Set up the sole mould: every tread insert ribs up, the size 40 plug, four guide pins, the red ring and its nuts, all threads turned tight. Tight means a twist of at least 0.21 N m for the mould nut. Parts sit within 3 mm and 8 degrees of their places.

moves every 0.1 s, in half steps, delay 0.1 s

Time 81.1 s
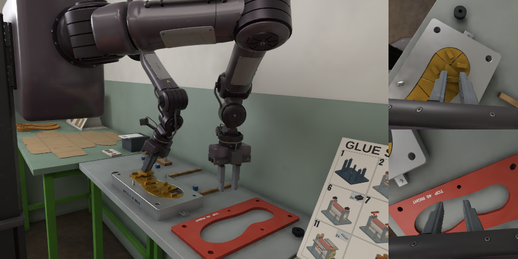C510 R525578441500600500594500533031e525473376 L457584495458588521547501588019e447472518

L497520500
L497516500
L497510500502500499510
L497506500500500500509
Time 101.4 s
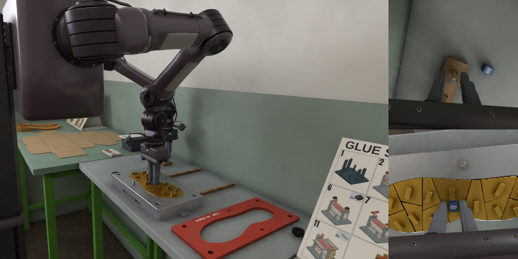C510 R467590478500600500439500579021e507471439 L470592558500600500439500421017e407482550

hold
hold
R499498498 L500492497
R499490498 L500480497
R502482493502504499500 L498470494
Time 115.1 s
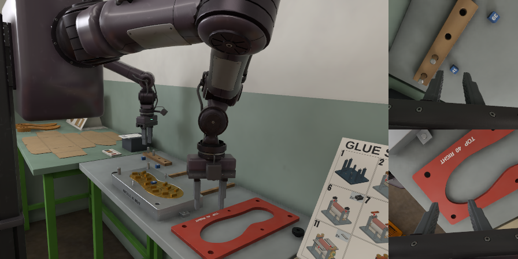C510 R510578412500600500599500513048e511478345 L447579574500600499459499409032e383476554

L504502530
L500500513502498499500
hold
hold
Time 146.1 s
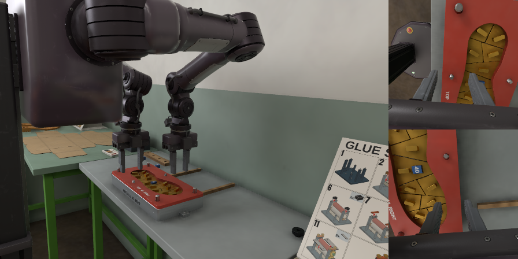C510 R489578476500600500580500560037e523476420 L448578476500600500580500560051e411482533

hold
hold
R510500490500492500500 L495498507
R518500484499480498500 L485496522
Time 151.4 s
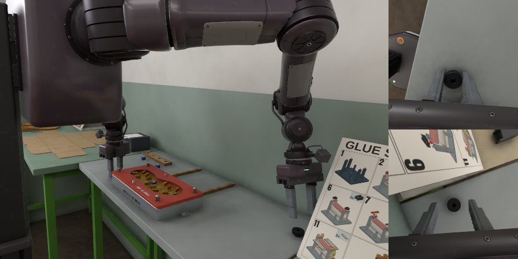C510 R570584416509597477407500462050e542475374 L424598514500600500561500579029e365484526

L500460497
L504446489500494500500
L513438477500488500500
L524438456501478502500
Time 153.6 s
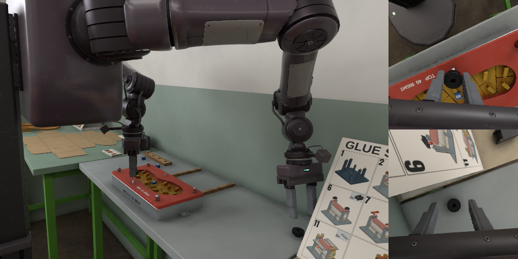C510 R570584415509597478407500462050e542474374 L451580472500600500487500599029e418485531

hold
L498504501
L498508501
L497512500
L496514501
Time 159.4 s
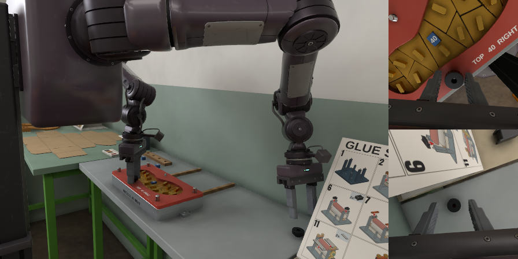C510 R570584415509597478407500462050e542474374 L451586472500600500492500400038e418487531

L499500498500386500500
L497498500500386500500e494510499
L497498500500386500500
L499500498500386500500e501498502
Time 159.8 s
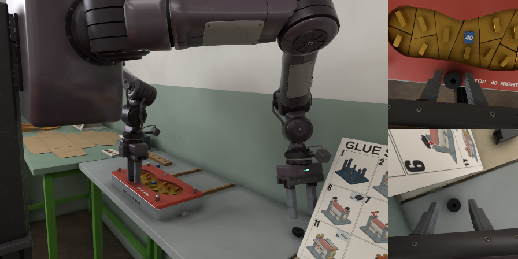C510 R570584415509597478407500462050e542474374 L451585472500600500570500429038e416491531

L499500498500386500500e509490498
L500498500500386500500
L497500500500386500500
L497500500500386500500e504494499
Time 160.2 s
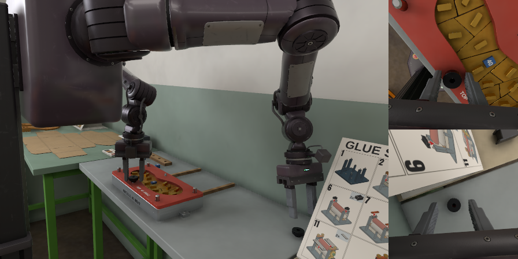C510 R570584415509597478407500462050e542474374 L452585472500600500600500509038e416491531

L497500500501388502500
L499498498500386500500e500500500
L498500497500386500500
L497498500500390500500e503496498
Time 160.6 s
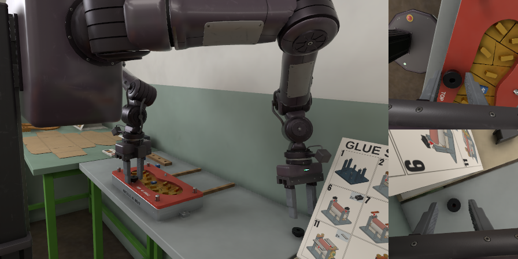C510 R570584415509597478407500462050e542474374 L451586472500600500557500582038e416491531

L497498500500410500500e506488501
L500498500500434500462
L499500498500464500500
L497500500
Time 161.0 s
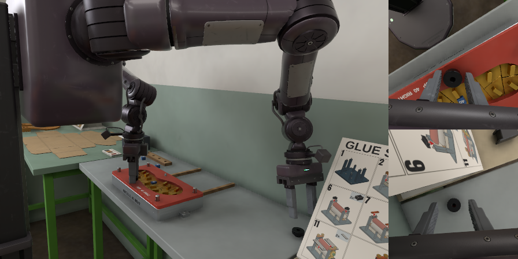C510 R570584415509597478407500462050e542474374 L451585472500600500492500600038e416490531

hold
hold
hold
hold
hold
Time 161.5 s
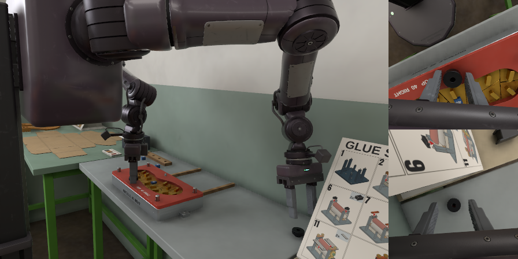C510 R570584415509597478407500462050e542474374 L451585472500600500488500599038e416491531

hold
hold
L498500501500504500500
L498500501500524500500
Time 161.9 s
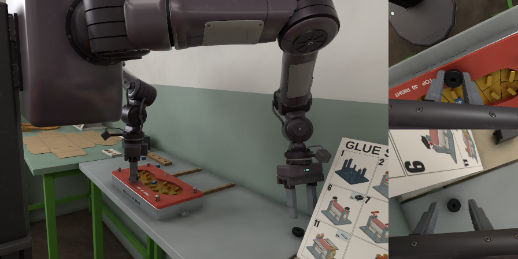C510 R570584415509597478407500462050e542474374 L451585472500600500488500599028e416491531

L498500501500552500500
L498500501500582500500e508486501
L498500501500604500500
L498500501500612500500
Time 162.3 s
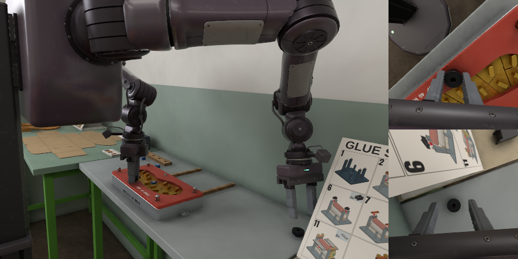C510 R570584415509597478407500462050e542474374 L451586472500600500525500597028e417489531

L498500501500614500500e511480501
L500500503500616500500
L500500503500616500500
L500500503500614500500e512480499
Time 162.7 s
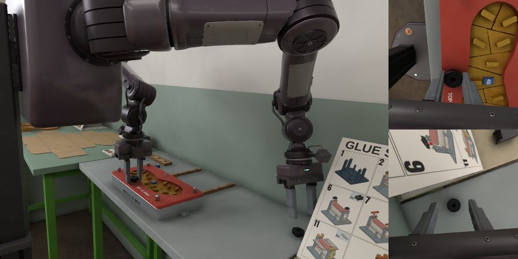C510 R570584415509597478407500462050e542474374 L451586471499600500590501544028e420486531

L500500503500614500500
L500500503500616500500
L501500504502616499500e513478497
L501500504502616499500
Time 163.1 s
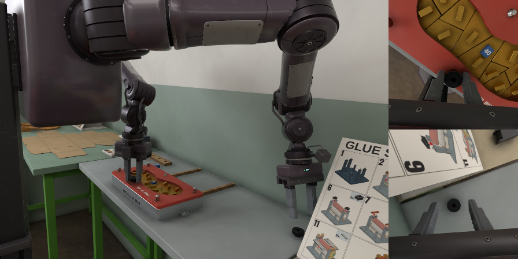C510 R570584415509597478407500462050e542474374 L451586471499600500592501460028e422482530

L502500503502614499500
L502500503500614497500
L502500503499616498500e497496502
L502500503502616499500
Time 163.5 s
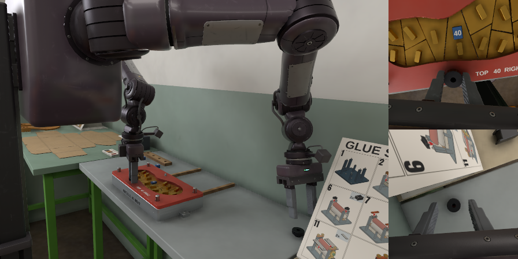C510 R570584415509597478407500462050e542474374 L451586472500600500528500404028e424478529

L501500502500614497500e492504503
L503500500499614498500e492504503
L503500500500616500500
L503500500500616500500e497502500
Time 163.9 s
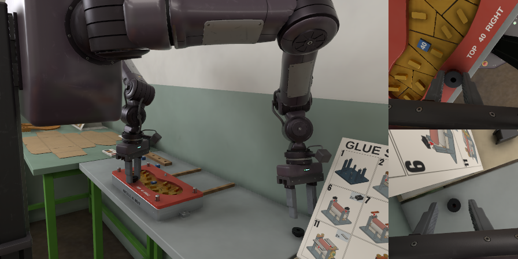C510 R570583415509597478407500462050e542474374 L451586472500600500445500417028e424479530

L503500500499614498500
L502500499499614498500
L500500500500612500500e498504501
L500500500500592500500
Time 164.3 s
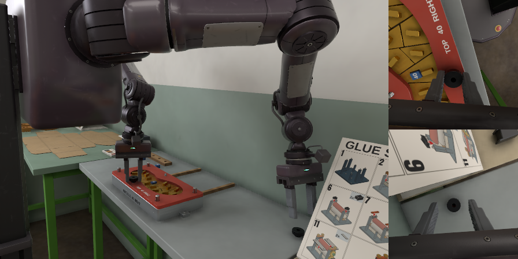C510 R570583415509597478407500462050e542475374 L451586472500600500401500489028e424478529

L500500500499566498500
L500500500500538500500
hold
hold
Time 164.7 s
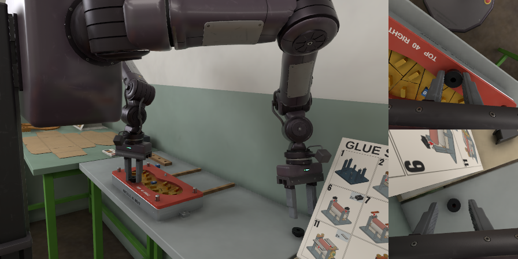C510 R570584415509597478407500462050e542474374 L451586472499600500408500540028e424478529

L500500500502500499510
hold
hold
hold
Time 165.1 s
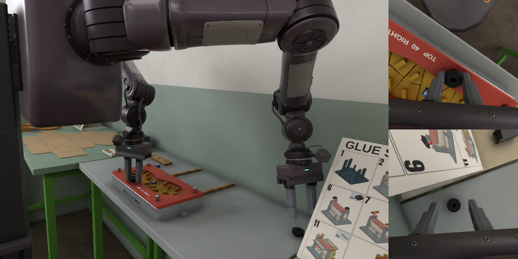C510 R570584415509597478407500462050e542474374 L451586472500600500409500541034e424478529

L496498498500496500500
L496498498500474500500
L496500498500448500500
L497500500499424498500
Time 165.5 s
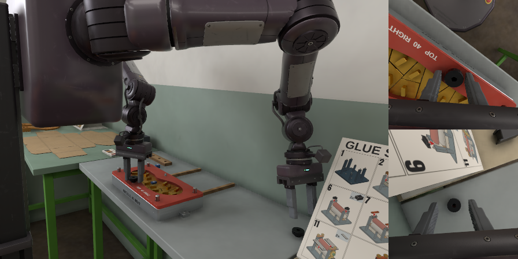C510 R570584415509597478407500462050e542474374 L452586472500600500405500533038e424478529

L498498501499406498500
L497498500500398500500
L499500498500396500500
L499500498500396500500
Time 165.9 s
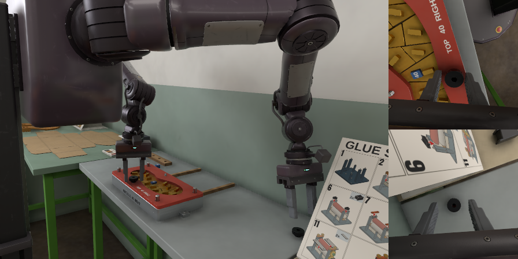C510 R570584415509597478407500462050e542474374 L451586472500600500406500467038e421482530

L499500498500396500500e494514499
L497500500500396500500
L497498500500396500500
L497498500500396500500
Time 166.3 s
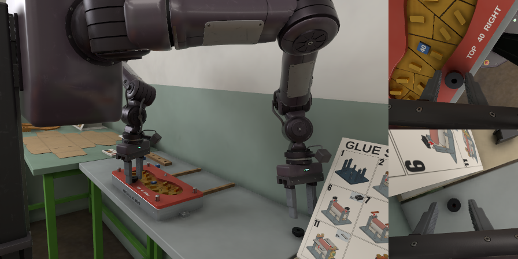C510 R570584415509597478407500462050e542474374 L452586472500600500458500409038e419486531

L499500498500396500500e496510501
L497500500500396500500
L499500498500396500500
L499500498500396500500
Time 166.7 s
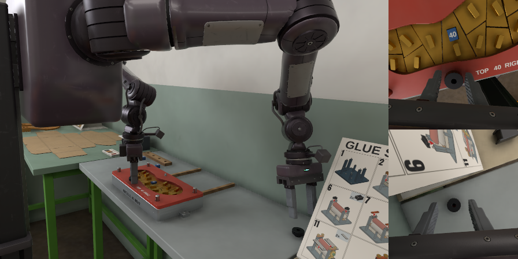C510 R570584415509597478407500462050e542474374 L451586472500600500536500407038e417489531

L498498501502396499500
L497498500500396500500e506496495
L496500498500396500500e513486497
L499500498500396500500
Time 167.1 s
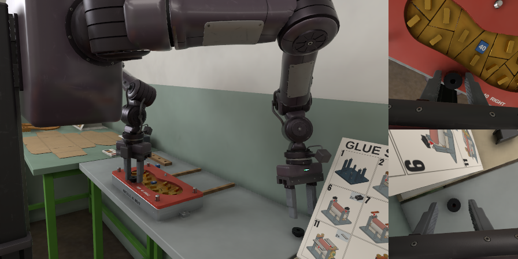C510 R570583415509597478407500462050e542474374 L451586472500600500592500461038e416491531

L499500498500396500500
L497498500500396500500e502500499
L497498500500396500500e508486501
L499500498500396500500
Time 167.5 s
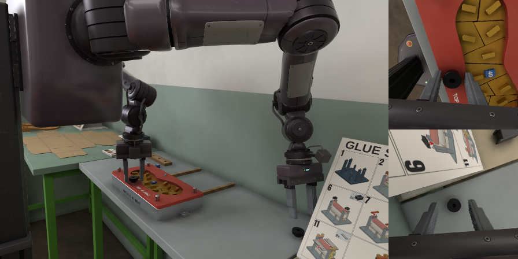C510 R570584415509597478407500462050e542474374 L451586472500600500592500539038e416491531

L499500498500394500500
L497500500500394500500e496504501
L497498500500400500500e506488501
L497498500500416500500
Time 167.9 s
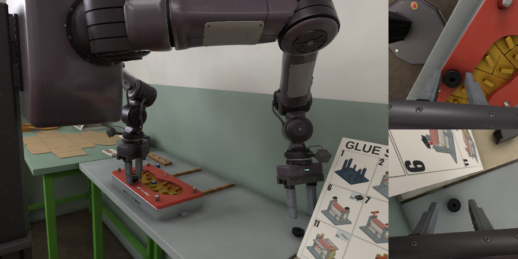C510 R570584415509597478407500462050e542474374 L451586472500600500535500594038e416492531

L499500498500436500462e497500502
L499500498499464498500
hold
L497498500
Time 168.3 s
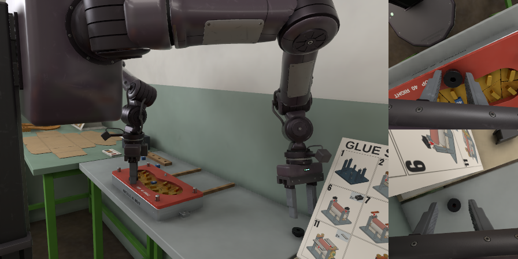C510 R570583415509597478407500462050e542474374 L451586472500600500487500599038e416491531

hold
hold
L498498501500504500500
L498498501501526502500
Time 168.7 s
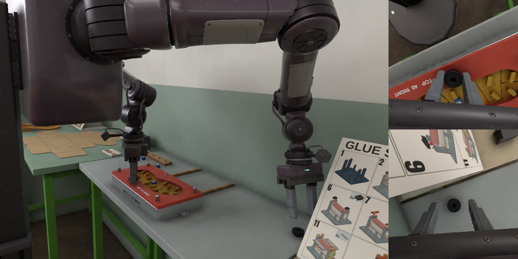C510 R570584415509597478407500462050e542474374 L451586472500600500487500599028e415491531

L498498501501552502500
L498498501500580500500e508486501
L498498501502604499500
L498498501502614499500
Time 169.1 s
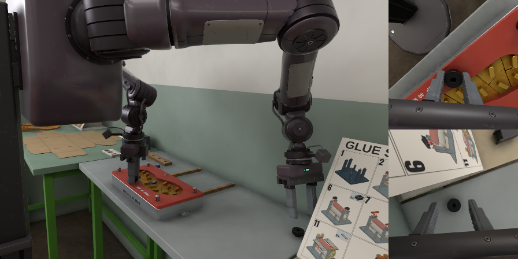C510 R570584415509597478407500462050e542474374 L451586472499600499524501597028e417490531

L497498502500614500500e510480500
L498498504500614500500
L498498504502616499500
L500498503502614499500e515480496
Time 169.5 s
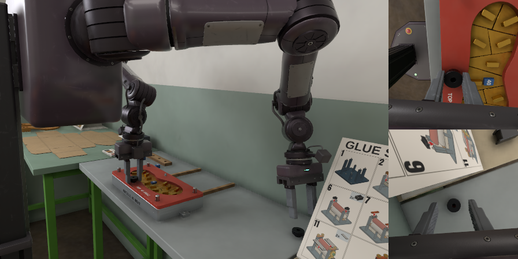C510 R570584415509597478407500462050e542474374 L451586471499600500590501544028e419487531

L500498503502614499500
L500498503502614499500e514476499
L501498504502616499500
L501498504502616499500
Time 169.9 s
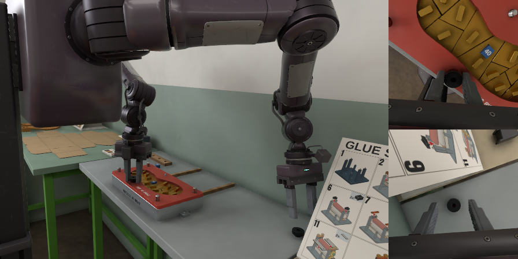C510 R570583415509597478407500462050e542474374 L451586471499600500592501460028e422483530

L502498503502614499500e515478496
L502498503500614500500e509486498
Re501504504 L502498503499614498500e496500501
L502498503500614497500
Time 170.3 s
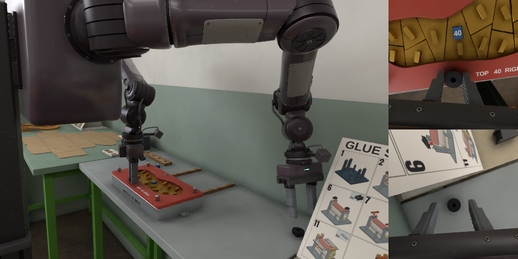C510 R570583415509597478407500462050e542474374 L451586472499600500528500404028e424479529

L501498502500614497500e498498504
L503498500500616497500e495502504
L503498500499614498500
L503498500499614498500e497498502
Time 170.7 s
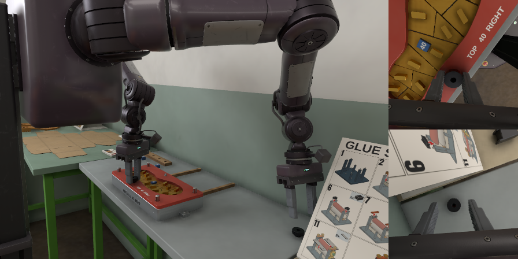C510 R570584415509597478407500462050e542474374 L451586472500600500444500417028e424479530

L503498500500614500500e498502501
L502498499500614500500
L502498499499610498500
L500498500499592498500
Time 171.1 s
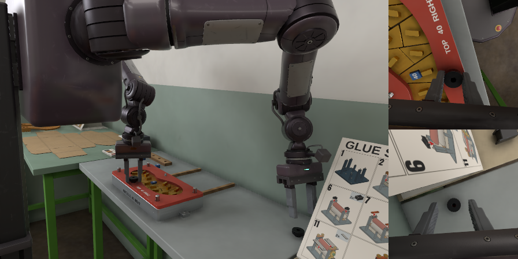C510 R570583415509597478407500462050e542474374 L451586472500600500401500489028e424478529

L500498500500568500500
L500498500502536499500
L500498500502512499500
hold
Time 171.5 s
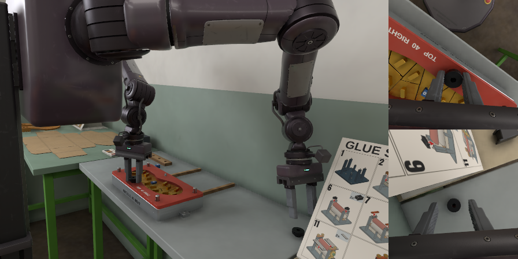C510 R570584415509597478407500462050e542474374 L451586472500600500408500539028e426476529

hold
L500498500500500500510
hold
hold
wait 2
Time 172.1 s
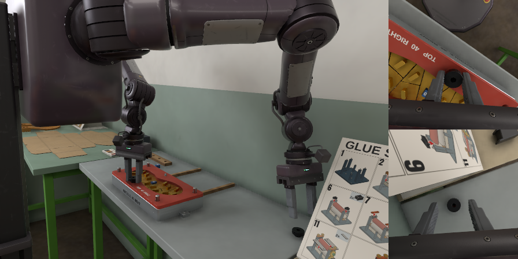C510 R570583415509597478407500462050e542474374 L451586472500600499409500541028e426476529

hold
L496500498500486500500
L496500498500462500500
L497500500500432500500
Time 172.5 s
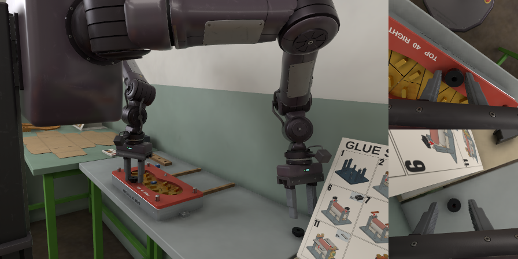C510 R570584415509597478407500462050e542474374 L452586472500600500407500537038e426476529

L497498500502406499500e491514502
L497498500500392500500
L499500498499388498500
L497500500500386500500
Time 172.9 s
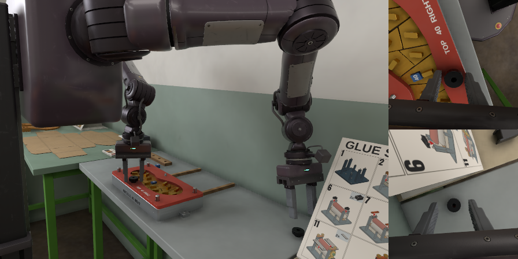C510 R570584415509597478407500462050e542474374 L451586472500600500404500472038e423480530

L497500500500386500500e493514501
L499500498502386499500
L499498498500386500500
L499498498500386500500
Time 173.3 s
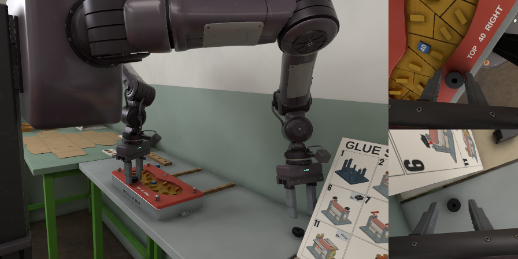C510 R570584415509597478407500462050e542474374 L451586472500600500460500408038e421484530

L497500500500386500500
L497500500500386500500e488516501
L497500500500386500500
L497500500500388500500
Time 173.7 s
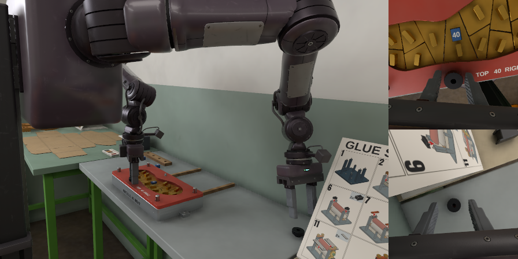C510 R570583415509597478407500462050e542474374 L451586472500600500545500411038e418488531

L499500498500388500500e498512497
L500498500500386500500
L498498501500386500500
L497500500500386500500e500500500
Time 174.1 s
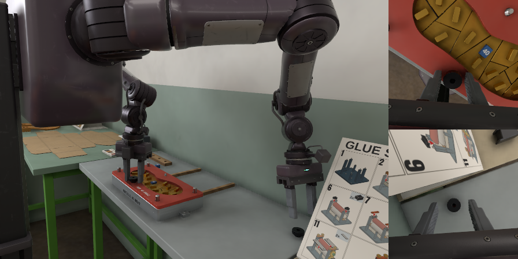C510 R570584415509597478407500462050e542474374 L452586472500600500597500477038e416491531

L496500498500386500500e509490498
L499498498500388500500
L499498498500388500500
L499500498500386500500e503498500
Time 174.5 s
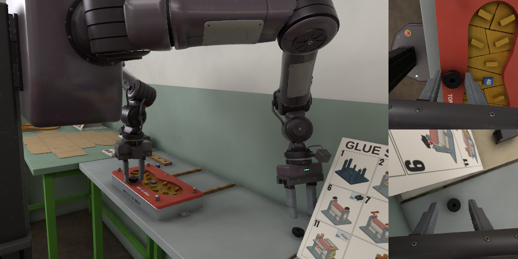C510 R570584415509597478407500462050e542474374 L451586472500600500581500559038e416492531

L497500500500386500500e510486500
L497498500500398500500
L499498498498420501500
L499500498500450500462
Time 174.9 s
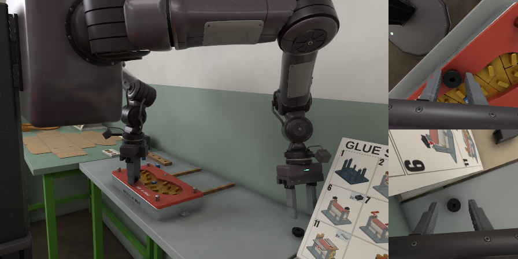C510 R570584415509597478407500462050e542474374 L451586472500600500510500600038e416492531

L497500500500480500500
L497498500500496500500
hold
hold
